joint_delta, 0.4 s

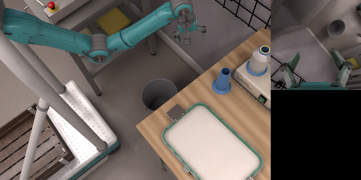R joints 30 40 83 1 -112 98, 922 -355 888, 16 -8 -98, -77 61 -18, 96. Camera 408 -879 1917, 15 42 -89, 79 -60 -15

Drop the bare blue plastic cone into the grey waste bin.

R529455597497546333500
